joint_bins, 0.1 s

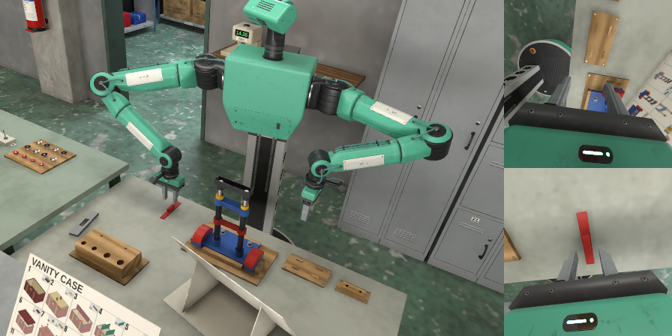R joints 68 66 -123 129 -136 60 88, 303 -309 67, -1 -1 -100, -16 -99 1, 37. L joints 92 63 -114 135 76 -74 -28, 387 258 241, 0 -1 -100, 98 -21 0, 60. Torso joints 715. Base. Camera 1537 269 1141, -82 -16 -55, -26 96 10

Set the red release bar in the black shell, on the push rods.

125 126 129 125 125 126 131 87 128 128 128 128 128 128 128 139 128 128 128 128
